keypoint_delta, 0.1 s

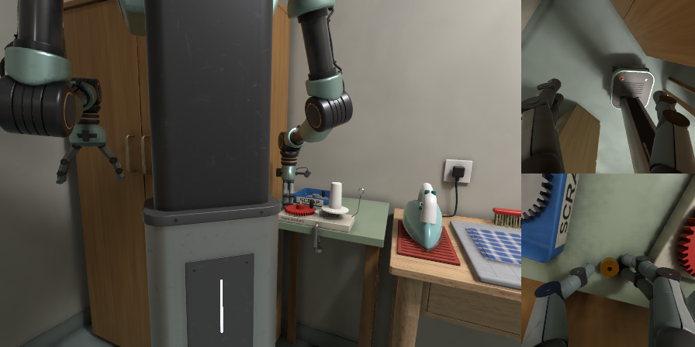R 107 298 1063, 0 100 0, -7 0 -100, 38, tips 0 -28 145, 12 27 147, -12 27 147. L -475 156 801, 0 100 0, 94 0 34, 126, tips 0 75 145, 12 -74 147, -12 -74 147. Base. Camera 315, 0 17 99, 100 -2 0

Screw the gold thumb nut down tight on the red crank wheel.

R500500500500500495500500505t500504500i500495500m500495500 L500500500 B500500500
